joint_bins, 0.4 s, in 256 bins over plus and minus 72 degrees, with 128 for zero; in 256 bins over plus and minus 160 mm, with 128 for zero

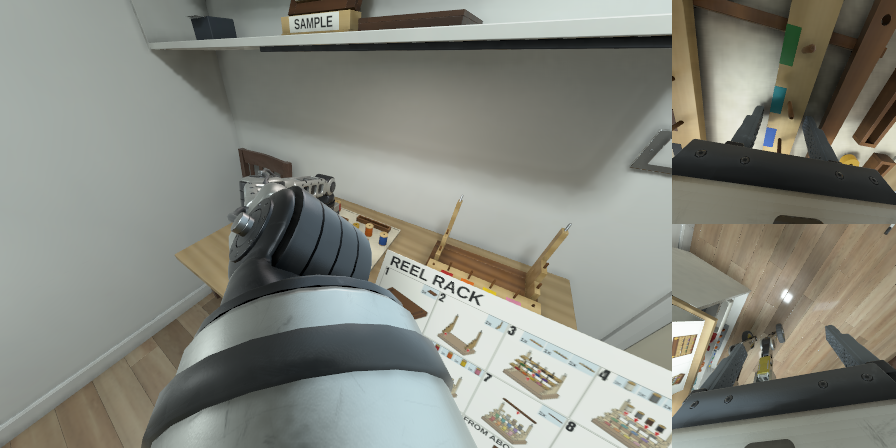R joints 102 71 -95 114 -84 94 -137, 386 -314 264, 0 0 -100, 0 -100 0, 110. L joints 135 115 -144 53 82 -70 82, 129 723 25, 0 0 -100, 71 70 0, 55. Torso joints 474. Base. Head 80 37. Camera 55 86 561, 14 79 -60, 98 -17 0

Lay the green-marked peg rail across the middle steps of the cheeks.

128 128 128 128 128 128 128 255 128 128 128 128 128 128 128 1 128 128 128 128 128 128
